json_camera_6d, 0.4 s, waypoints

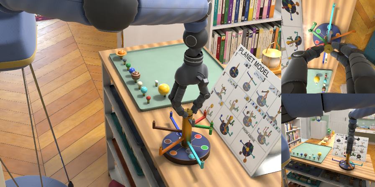R 159 53 1560, -3 86 52, -93 17 -34, 19, tips 0 -23 177, 15 19 177, -15 18 177. Base. Camera 1047, -1 -85 -53
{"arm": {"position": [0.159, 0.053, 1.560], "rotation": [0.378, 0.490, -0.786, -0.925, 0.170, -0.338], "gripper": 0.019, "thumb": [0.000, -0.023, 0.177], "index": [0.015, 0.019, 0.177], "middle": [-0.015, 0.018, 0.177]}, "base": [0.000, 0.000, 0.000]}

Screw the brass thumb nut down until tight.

{"arm": {"position": [0.158, 0.053, 1.559], "rotation": [-0.029, 0.531, -0.847, -0.999, -0.044, 0.007], "gripper": 0.004, "thumb": [0.000, -0.007, 0.171], "index": [0.015, 0.010, 0.174], "middle": [-0.015, 0.008, 0.174]}, "base": [0.000, 0.000, 0.000]}
